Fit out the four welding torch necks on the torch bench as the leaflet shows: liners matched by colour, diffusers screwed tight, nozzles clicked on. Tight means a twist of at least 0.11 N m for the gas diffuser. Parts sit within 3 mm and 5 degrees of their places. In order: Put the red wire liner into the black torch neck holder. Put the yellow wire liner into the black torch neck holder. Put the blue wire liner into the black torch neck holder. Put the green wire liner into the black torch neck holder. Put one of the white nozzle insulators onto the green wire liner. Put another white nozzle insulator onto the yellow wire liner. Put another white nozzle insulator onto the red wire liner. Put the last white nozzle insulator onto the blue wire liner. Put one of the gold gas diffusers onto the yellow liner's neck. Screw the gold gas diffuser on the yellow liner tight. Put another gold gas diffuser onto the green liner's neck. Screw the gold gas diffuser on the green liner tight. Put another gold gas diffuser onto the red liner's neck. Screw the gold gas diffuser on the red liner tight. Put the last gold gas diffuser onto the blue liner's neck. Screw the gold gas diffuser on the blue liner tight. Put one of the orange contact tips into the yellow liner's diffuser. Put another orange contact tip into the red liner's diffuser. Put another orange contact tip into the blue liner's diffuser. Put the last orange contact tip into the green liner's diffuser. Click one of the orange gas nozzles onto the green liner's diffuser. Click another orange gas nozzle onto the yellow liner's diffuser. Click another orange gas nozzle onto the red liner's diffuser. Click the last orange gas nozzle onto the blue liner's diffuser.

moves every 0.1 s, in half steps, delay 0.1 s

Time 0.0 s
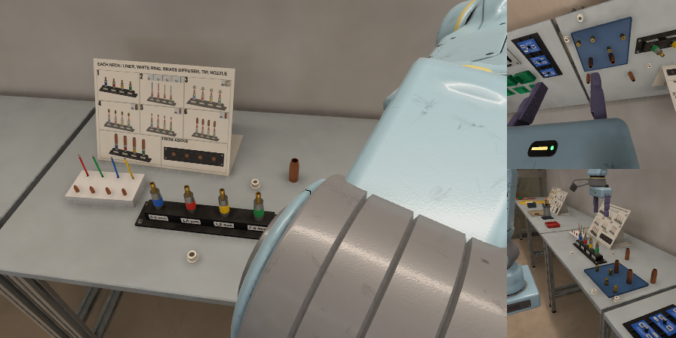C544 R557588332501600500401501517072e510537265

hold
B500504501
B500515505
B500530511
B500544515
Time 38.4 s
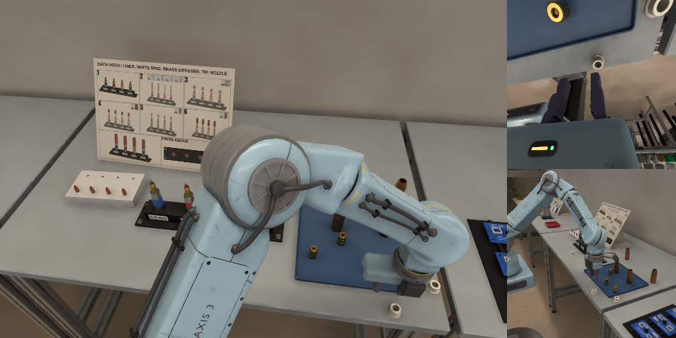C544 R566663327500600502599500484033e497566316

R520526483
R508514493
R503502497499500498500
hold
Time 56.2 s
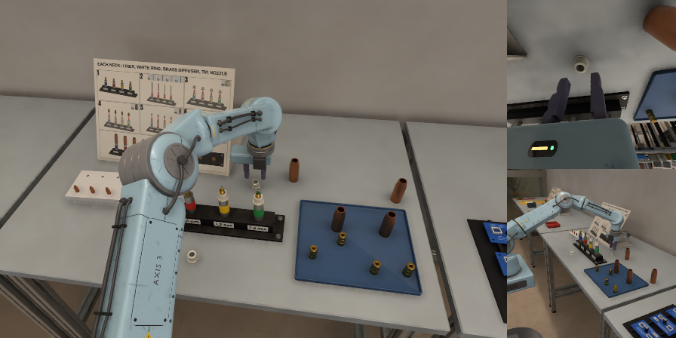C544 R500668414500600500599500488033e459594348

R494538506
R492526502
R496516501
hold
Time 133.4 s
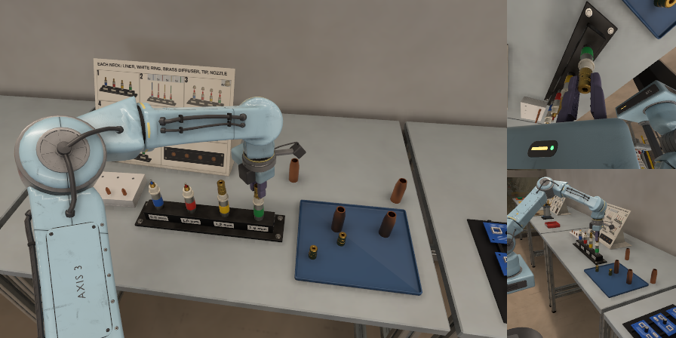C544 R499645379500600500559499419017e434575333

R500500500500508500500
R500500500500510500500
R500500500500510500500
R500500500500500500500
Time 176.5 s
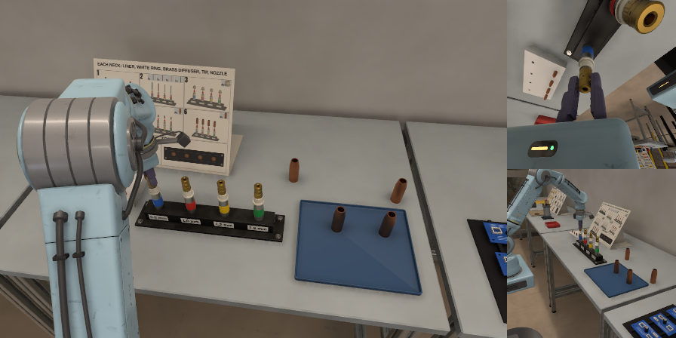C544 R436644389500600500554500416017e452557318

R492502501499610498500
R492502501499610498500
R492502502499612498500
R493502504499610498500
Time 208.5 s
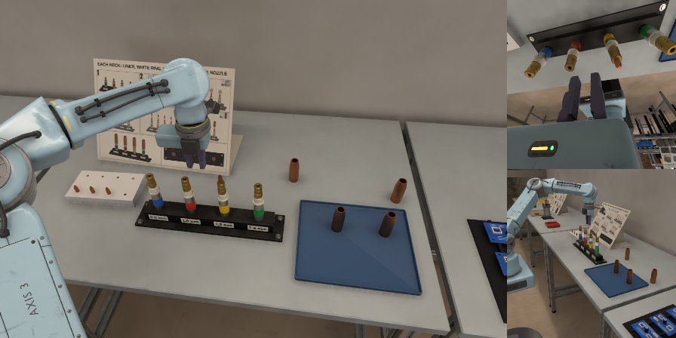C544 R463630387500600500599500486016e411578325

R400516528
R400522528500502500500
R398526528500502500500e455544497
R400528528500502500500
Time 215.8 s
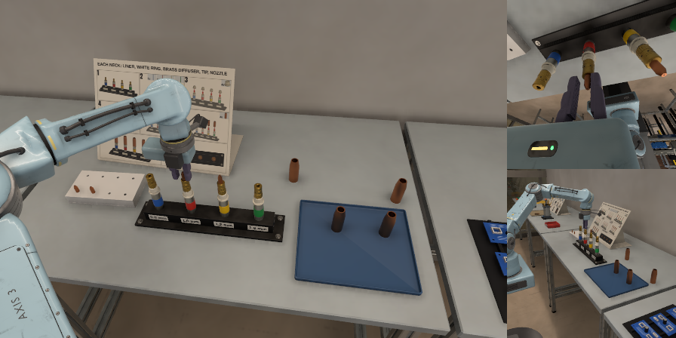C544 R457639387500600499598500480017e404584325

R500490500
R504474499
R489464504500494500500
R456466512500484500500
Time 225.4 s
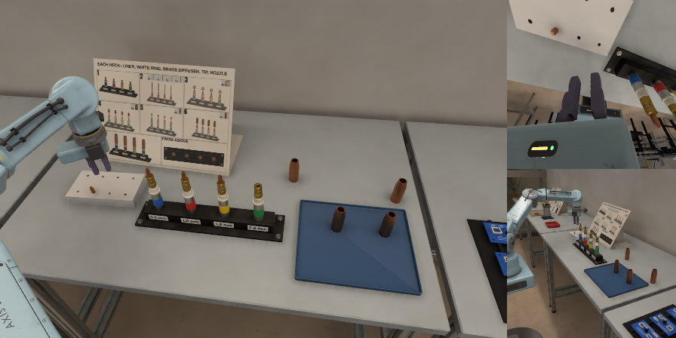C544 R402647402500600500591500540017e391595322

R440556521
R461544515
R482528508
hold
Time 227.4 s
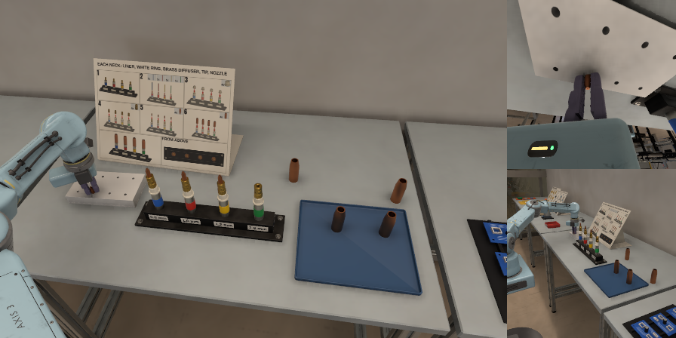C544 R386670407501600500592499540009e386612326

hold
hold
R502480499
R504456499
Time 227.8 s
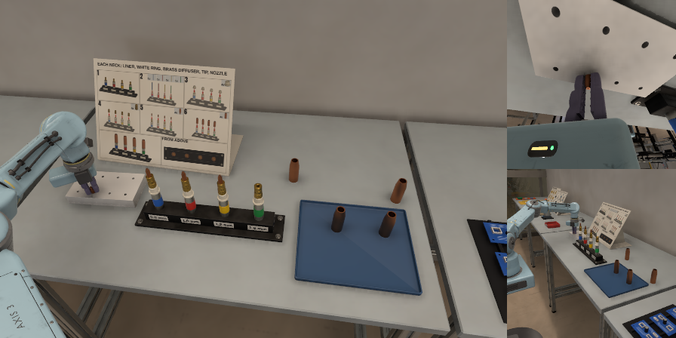C544 R386670407501600499592499540008e386612326

R514428498
R526414496e515454495
R543408490500502500500
R556410486
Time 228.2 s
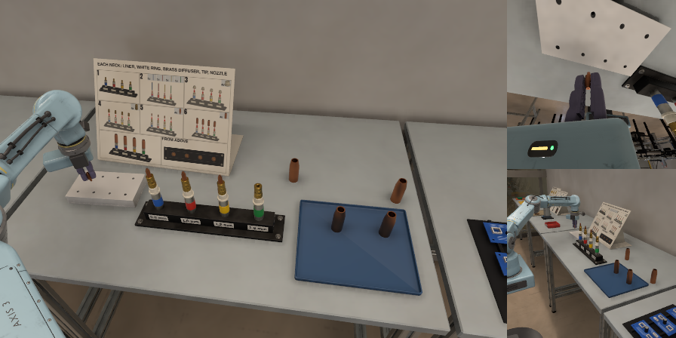C544 R391653406501600500592499540008e389604325

R570422484498502501500
R581434483498502501500
R590446480500502500500
R596454478500502500500
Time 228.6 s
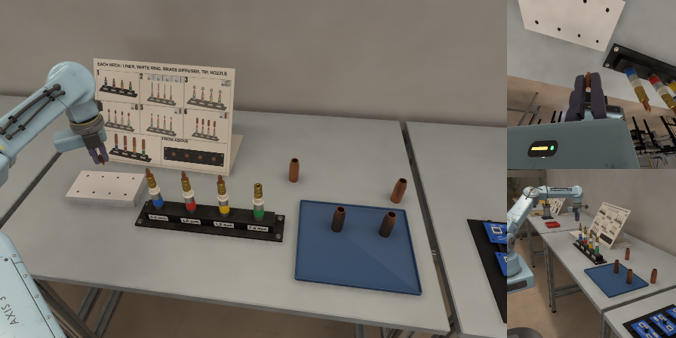C544 R407637402500600500592500538008e394591322

R598464477
R602470478499504498500
R602476476e532470500
R603482475500502500500e535472504
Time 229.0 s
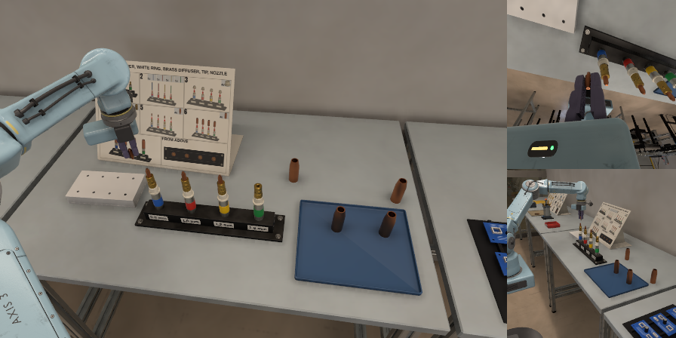C544 R429629397500600500593500536008e401580320

R603486475500502500500
R604490477500502500500
R606494477500502500500
R606498477500502500500
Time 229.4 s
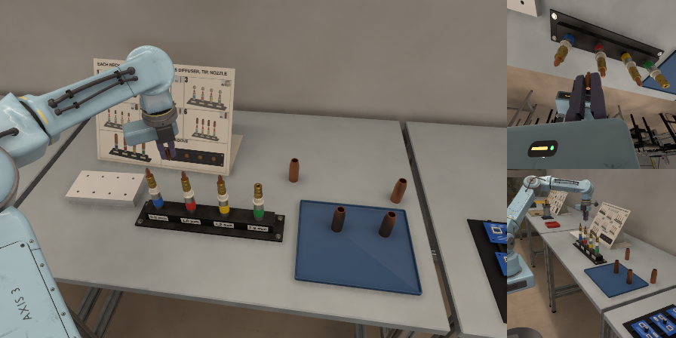C544 R452627392500600500594500535008e410574321

R605502475500504500500
R603506475
R607510474499502498500
R603514475499502498500
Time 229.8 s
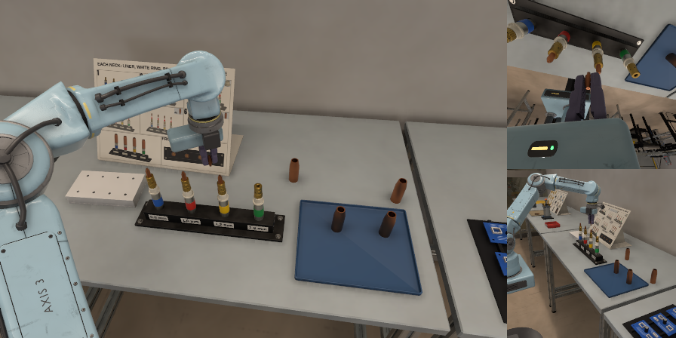C544 R475627386500600500594500533008e421570324

R598522477500502500500e550508526
R588528480500504500500
R565528486
R543524490
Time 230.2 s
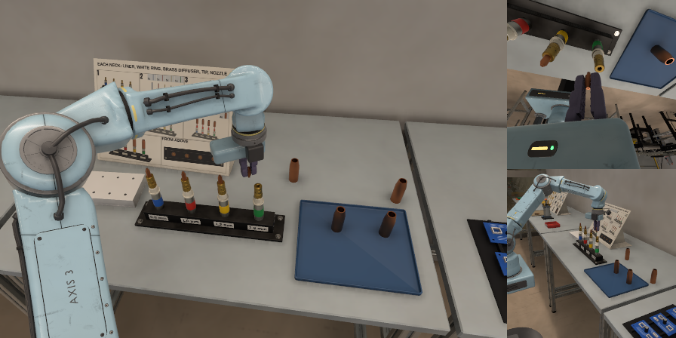C544 R496632382500600500595500531008e433571330

R517514495
hold
hold
hold
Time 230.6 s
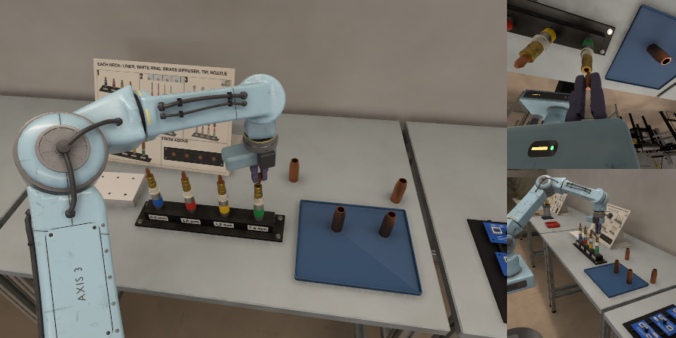C544 R499635381500600500595500531008e436573332

R498500501
R494502500
R494508500
R498510501
R500512500
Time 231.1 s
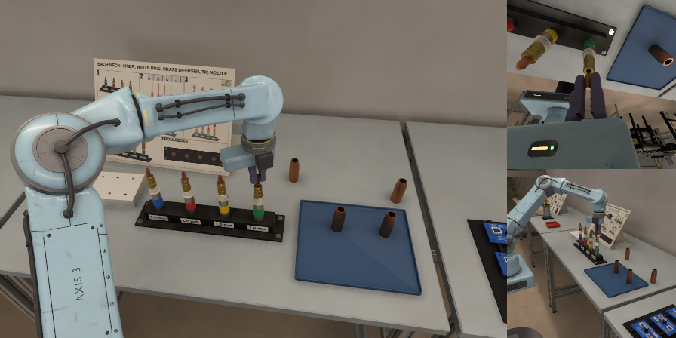C544 R498636381500600500595500531008e435573332

R502512499
R500512500
R500510500
R500506500
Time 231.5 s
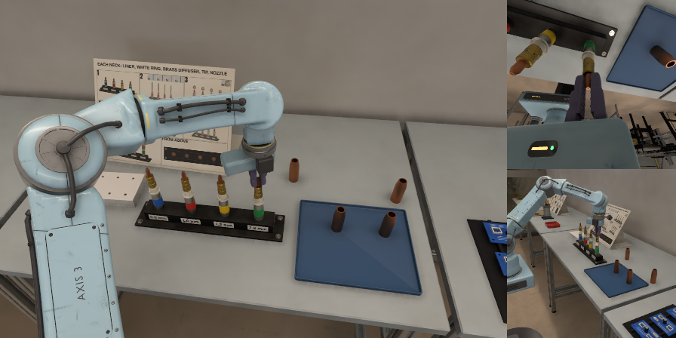C544 R499639381500600500595500531008e435574332

hold
hold
hold
R500500500500500500514
R500500500500500500508
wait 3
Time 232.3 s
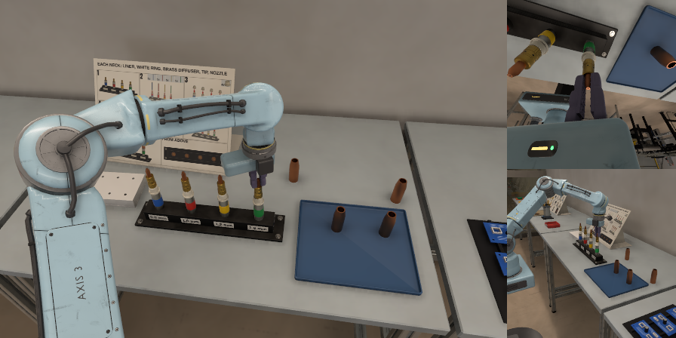C544 R499639381500600500595500531008e435574333

hold
hold
hold
R501490502
R503472503
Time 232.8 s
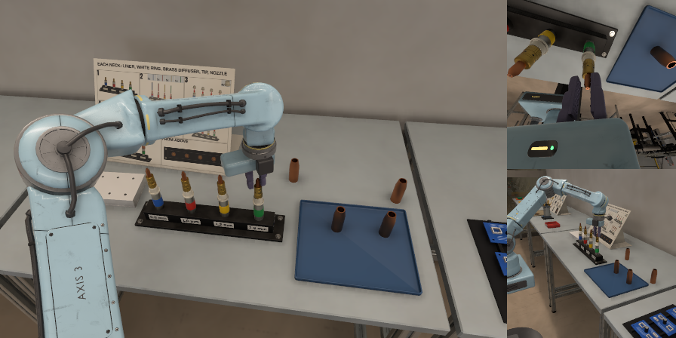C544 R499639381500600500595500531017e435574333

R525462500500500500522
R557464494
R587478491
R600498491
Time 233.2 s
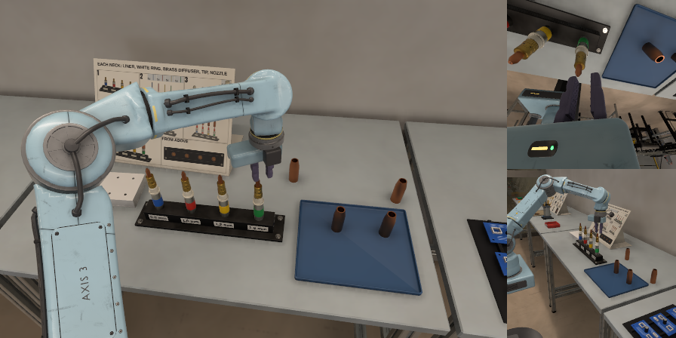C544 R507631380500600500595500531030e444572333

R608514491
R608522489
R608524489
R604528490e586538519
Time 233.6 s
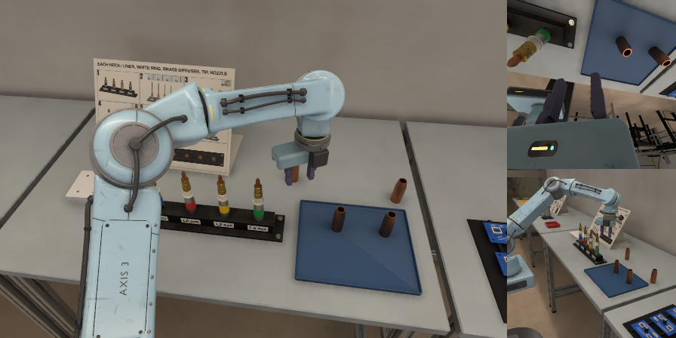C544 R527634378500600499595500531039e459575336

R604530490e589542516
R604532490e593542508
R604532490e595546501
R604536490e597552496
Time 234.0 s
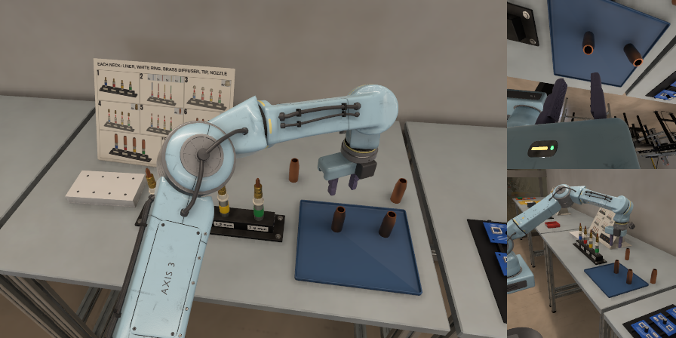C544 R550640376500600499595500531039e478584339

R599540489e596554492
R591540490502500499500e593556489
R573538493
R551534496
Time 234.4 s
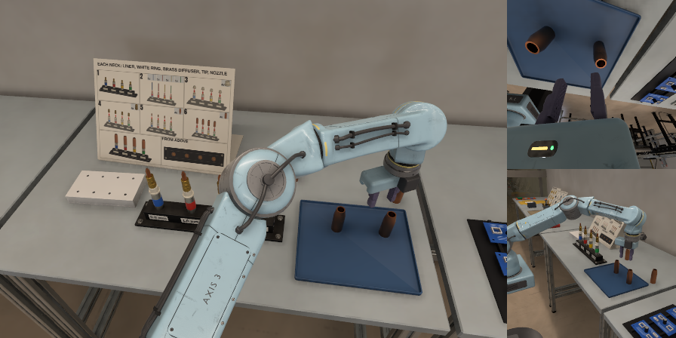C544 R572648374500600499595500531039e500596337

R529522499
hold
hold
hold
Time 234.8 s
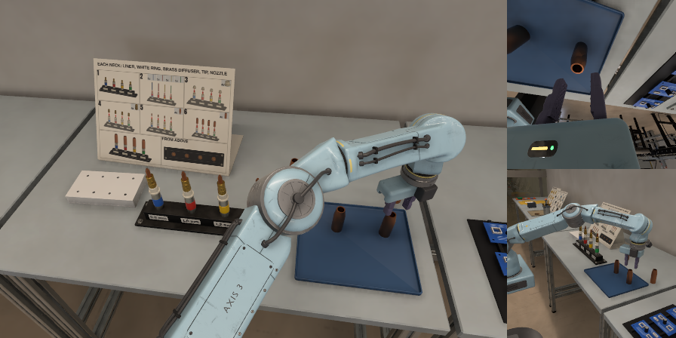C544 R580653373500600500595500531039e508602335

hold
R496516501
R491532505
R491544505
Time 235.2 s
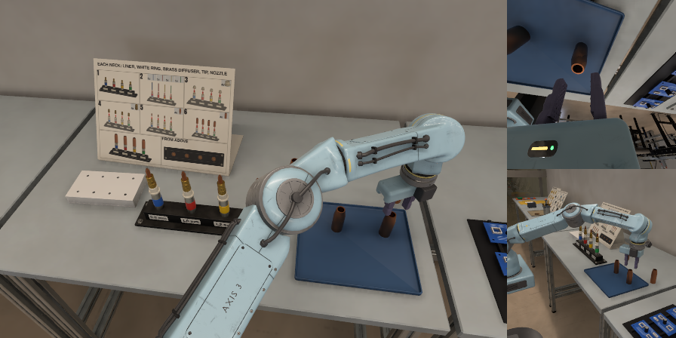C544 R579655374500600500595500531039e506603337

R494548502
R497552499
R497550499
R497538497
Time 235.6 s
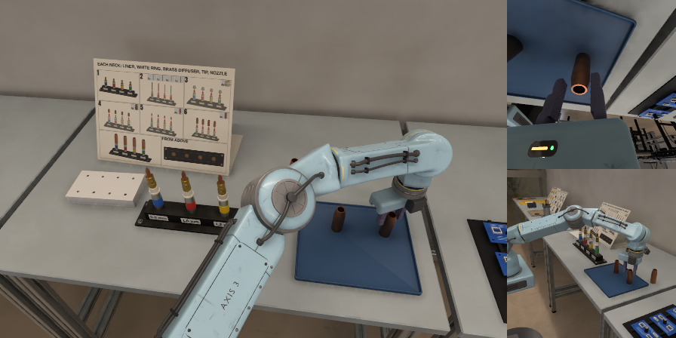C544 R578665374500600500595500531039e505606338

R495526497
R497512499
hold
hold
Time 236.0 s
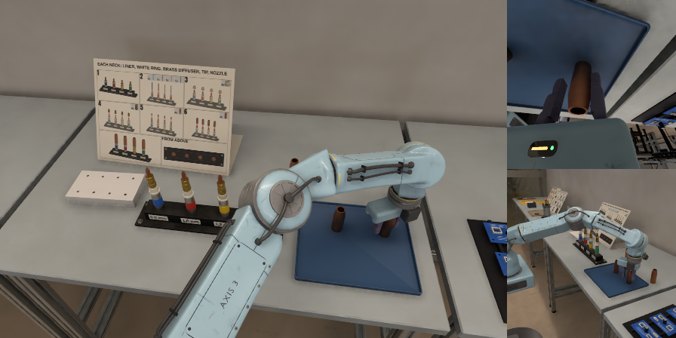C544 R577671374500600500595500531039e504608340

R498500501500500500461
hold
hold
hold
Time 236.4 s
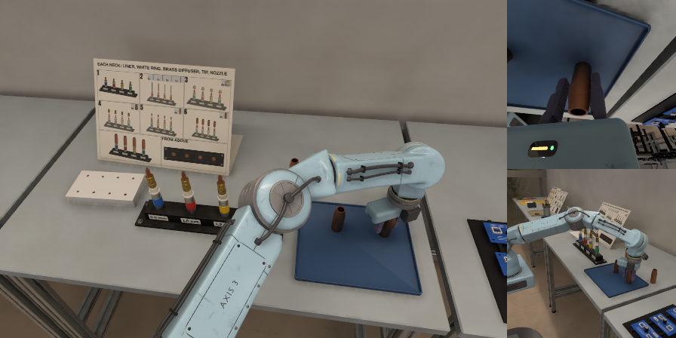C544 R577671374500600500595500531029e504608340

hold
hold
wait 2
R496478501500502500500
R488456502500504500500
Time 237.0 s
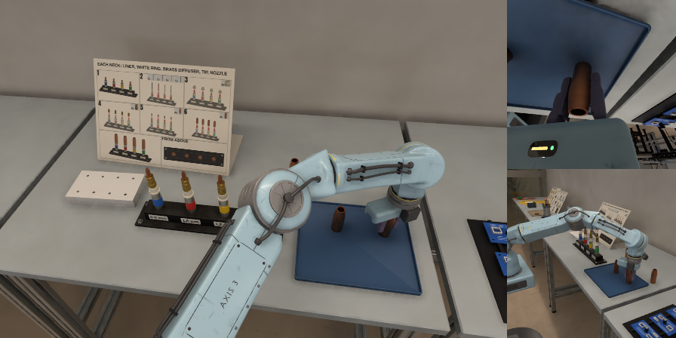C544 R577671374500600500595500531027e504608340

R465434503500508500500
R445422505500510500500
R425420507500510500500
R416428506498510501500e416444508
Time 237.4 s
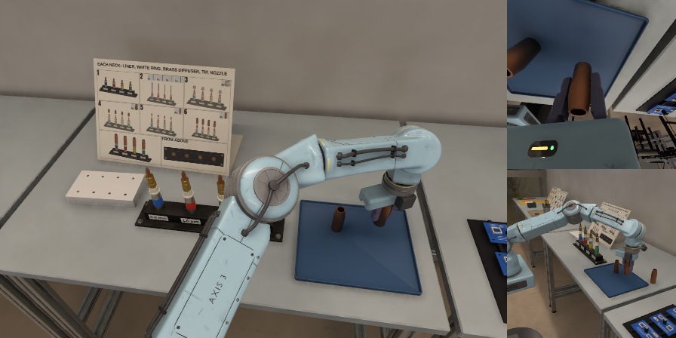C544 R570658375500600500597499526027e497598340

R408432508498512501500
R404436509498512501500
R402440508500510500500
R402444510500510500500
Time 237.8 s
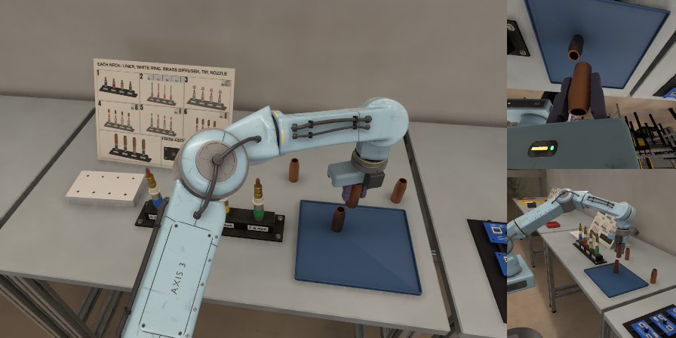C544 R551644376500600500598500518027e478586341

R402448508498512501500
R400450509498512501500
R396454510498512501500
R396458510500512500500e416478481
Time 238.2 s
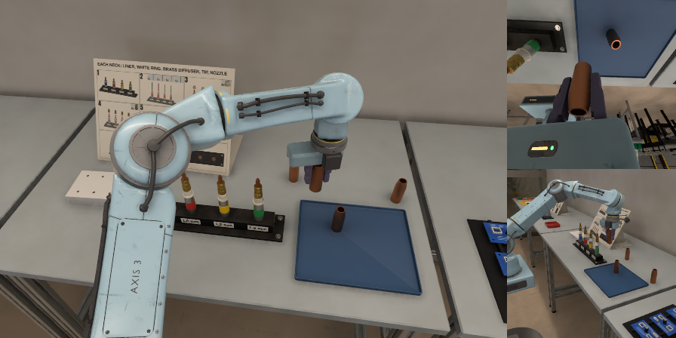C544 R529632378501600500600500510027e459577337

R398466509500512500500e416484481
R404476508498512501500
R427494507499512503500
R453508504501510502500
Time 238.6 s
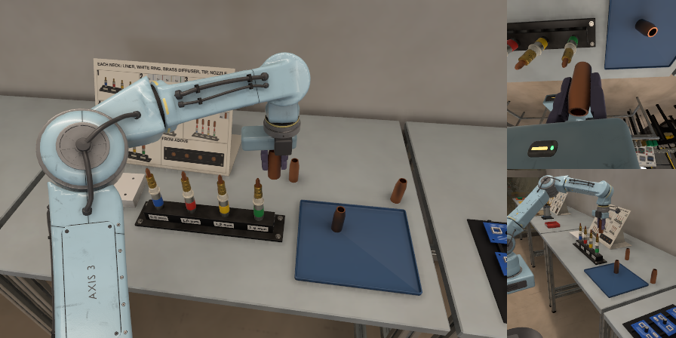C544 R507625380501600499600499500027e441572333

R478508503500506500500
R494502502
hold
hold
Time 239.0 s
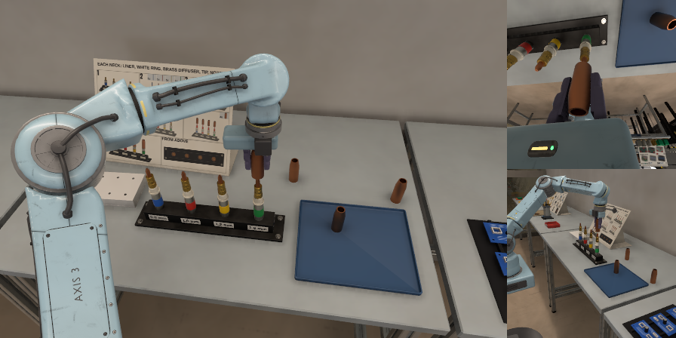C544 R501626380500600499600500496027e436573332

R499516498
R499534498
R499544498
R500546500
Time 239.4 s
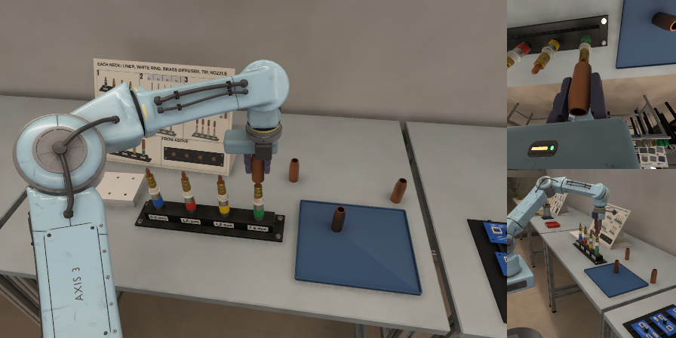C544 R501630380500600499600500496027e435575333

R500550500
R500548500
R499536498
R499524498
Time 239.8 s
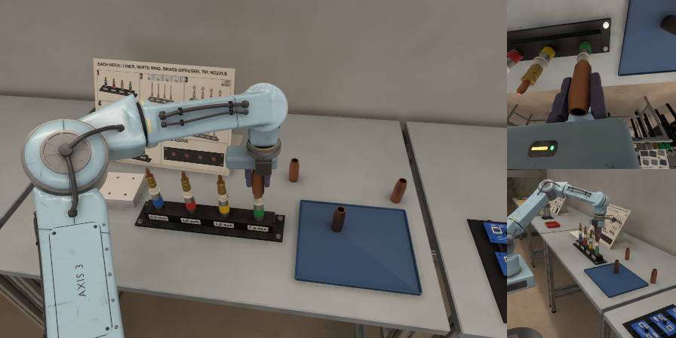C544 R501640380500600499600500496027e433579336

R500518500
R500520500
R500520500
R502524499
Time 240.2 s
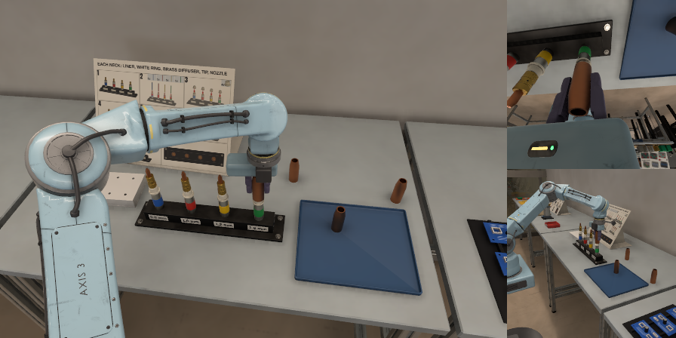C544 R501644380500600500600500496027e433581337

R500522500499500498500
hold
hold
R500504500
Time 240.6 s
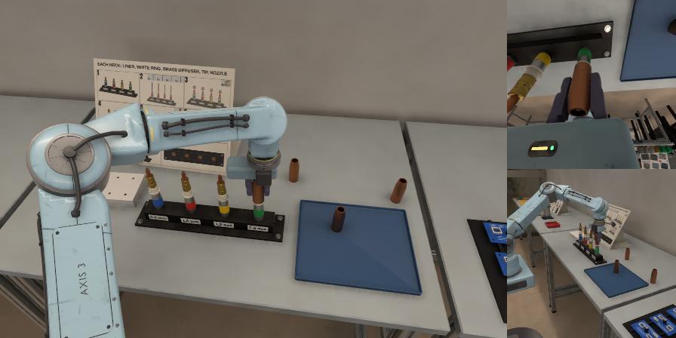C544 R501646380500600500600500496027e433582338

R500500500
R502498499
R502496499
R502494499
hold
hold
R500498500
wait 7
R500500500500500500515
R500500500500500500509
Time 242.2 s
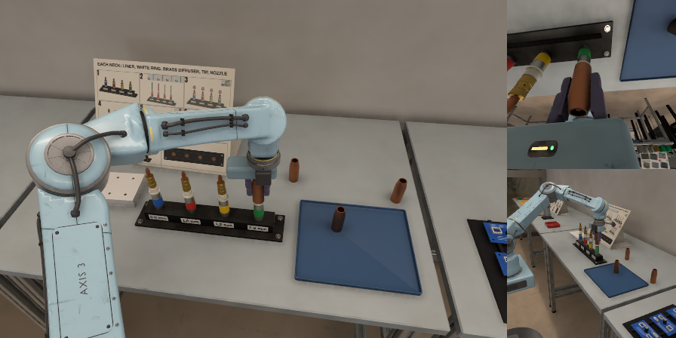C544 R501646380500600500600500496027e433582338

hold
hold
R500496500
R502480499
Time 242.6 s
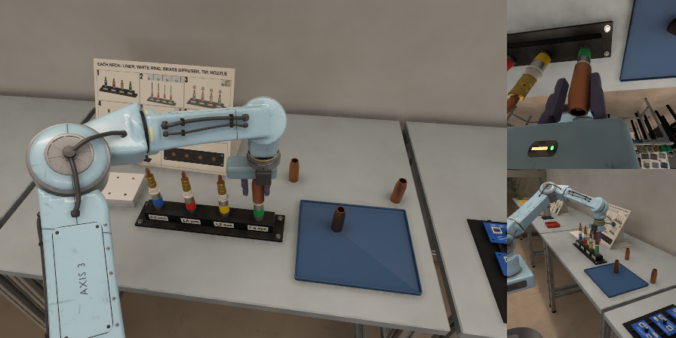C544 R501646380500600500600500496036e433582338

R506458498500500500503
R504438499
R511428501
R537438499500502500500
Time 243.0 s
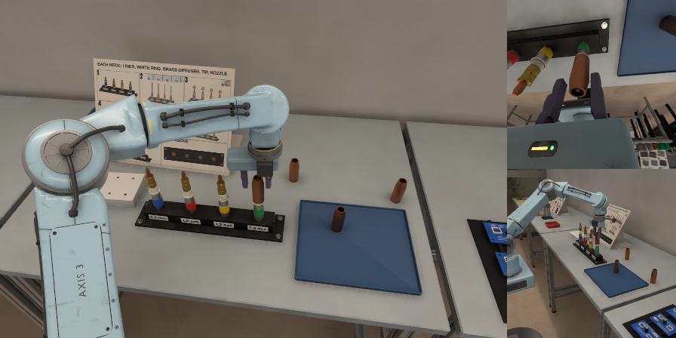C544 R502638380500600500600500496039e434578335

R570458495500504500500
R588496493500504500500
R594524491501504502500
R594542493500504500500
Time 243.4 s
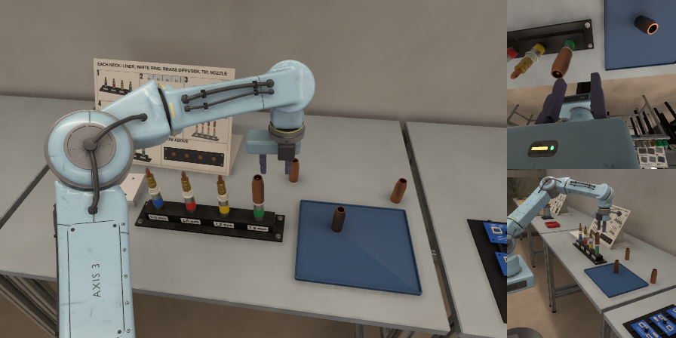C544 R514629379501600500600499494039e446575335

R592550492500504500500
R586554494
R587558491500502500500
R579560492502504499500e564550522
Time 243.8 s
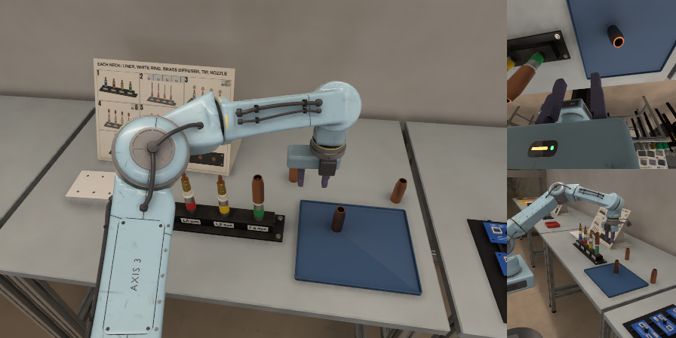C544 R534639377500600500600500491039e462582341

R565558494
R545546496500502500500
R529534497
R511516501
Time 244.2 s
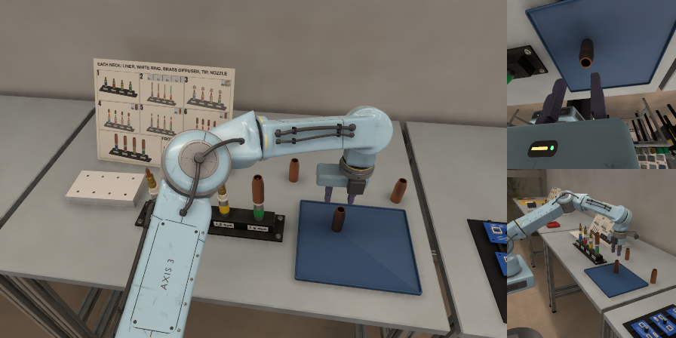C544 R549651376499600500599501489039e475592344

hold
hold
R499500498
R500504500
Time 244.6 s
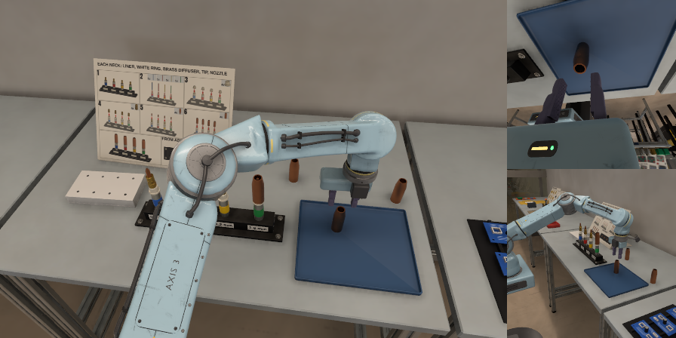C544 R550653376500600500599500489039e476593345

R499516503
R497532505
R497544505
R499548503
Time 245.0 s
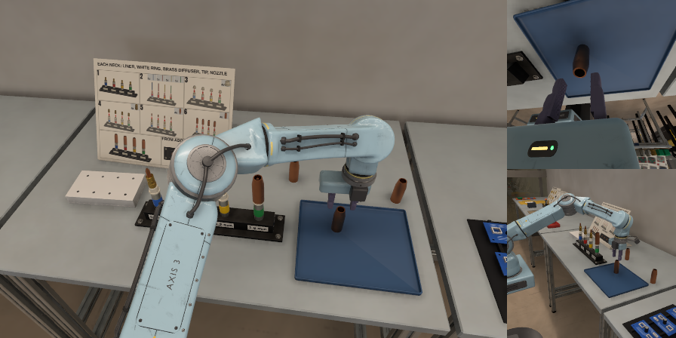C544 R550657377499600500599500489039e476595346

R498550501
R497548499
R497536499
R496524501
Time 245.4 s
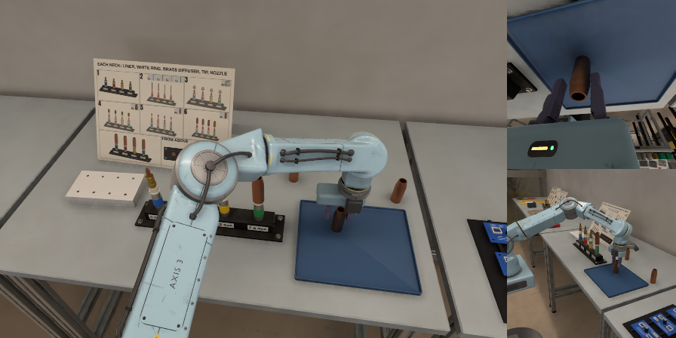C544 R550667377499600500599500489039e476600348

R496512501
hold
hold
R500500500500502500461
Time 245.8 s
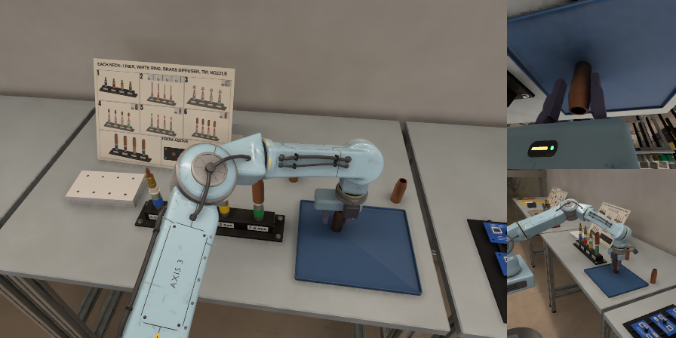C544 R549671377500600500599500489039e475602349

hold
hold
hold
hold
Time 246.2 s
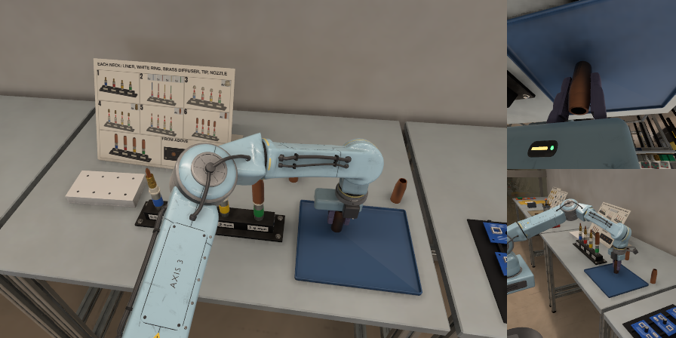C544 R549671377500600500599500488027e475602349

hold
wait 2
R498482501
R496460501
R490432501
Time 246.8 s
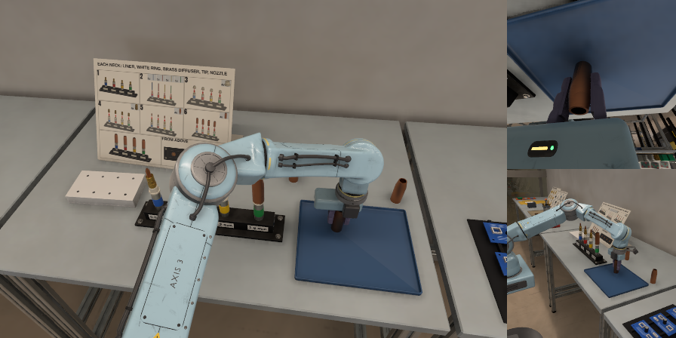C544 R549670377500600500599500488026e475601349

R484412501
R473404502
R464406505500498500500e467452481
R449412506
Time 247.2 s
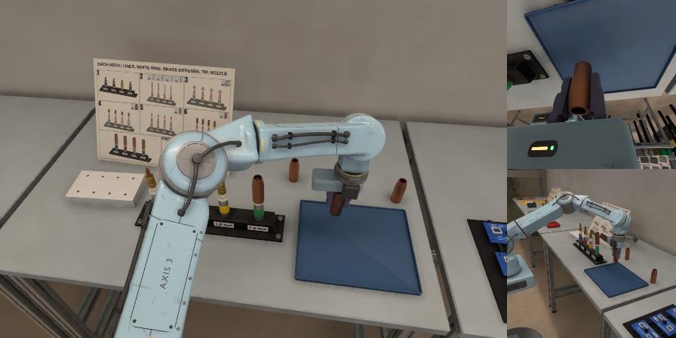C544 R545652377500600500599500488026e472591345

R437420505
R427428507
R417438510
R413450509
